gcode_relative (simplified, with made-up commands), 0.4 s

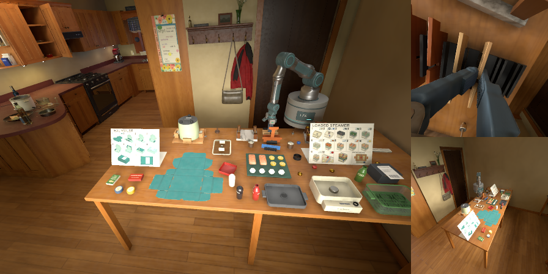R 318 -286 824, 0 0 -100, -97 -25 0, 5. Base. Camera 1851 -239 1730, -76 -36 -55, -38 92 -7

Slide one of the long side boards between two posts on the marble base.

G91 G1 X0.7 Y-0.4 Z10.5 A0.0 B0.0 C0.0 S0.0
